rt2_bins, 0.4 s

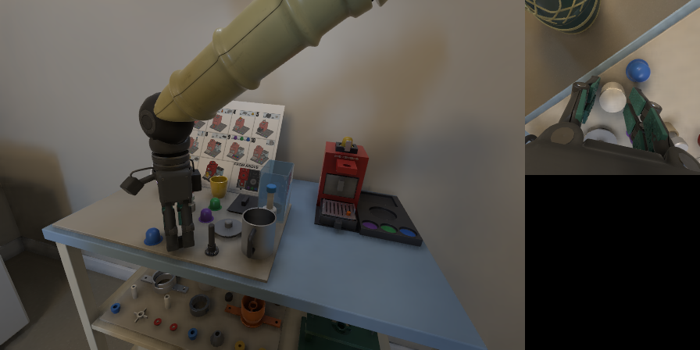R 642 4 36, 1 -1 -100, 79 61 0, 52. Camera 280 -238 341, 91 18 -38, 22 -97 7

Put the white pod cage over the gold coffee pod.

0 128 128 128 128 128 128 190
